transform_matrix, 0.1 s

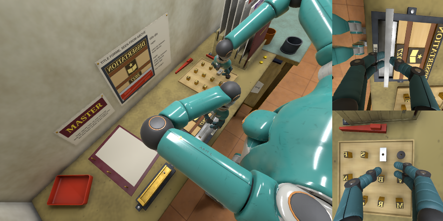R 440 -324 81, 8 -41 -91, -100 -4 -7, 27, tips 0 -22 145, 12 22 147, -12 22 147. L 308 -5 70, 8 8 -99, 100 -1 8, 6, tips 0 11 144, 12 -12 146, -12 -12 146. Base. Camera 214 351 740, 39 -35 -85, -76 -64 -8
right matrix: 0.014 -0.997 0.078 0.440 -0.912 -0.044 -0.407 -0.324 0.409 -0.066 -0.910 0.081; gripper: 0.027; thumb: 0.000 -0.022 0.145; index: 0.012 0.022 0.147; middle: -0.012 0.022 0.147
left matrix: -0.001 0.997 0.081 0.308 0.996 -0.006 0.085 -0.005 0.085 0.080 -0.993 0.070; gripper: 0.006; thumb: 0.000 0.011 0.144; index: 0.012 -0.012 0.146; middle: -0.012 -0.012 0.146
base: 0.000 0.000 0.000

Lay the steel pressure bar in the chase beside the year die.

right matrix: 0.065 -0.995 -0.078 0.463 -0.804 -0.006 -0.595 -0.385 0.591 0.101 -0.800 0.079; index: 0.012 0.021 0.146
left matrix: 0.001 0.997 0.079 0.308 0.996 -0.008 0.084 -0.005 0.084 0.079 -0.993 0.070; gripper: 0.000; thumb: 0.000 -0.018 0.126; index: 0.012 0.013 0.134; middle: -0.012 0.013 0.134
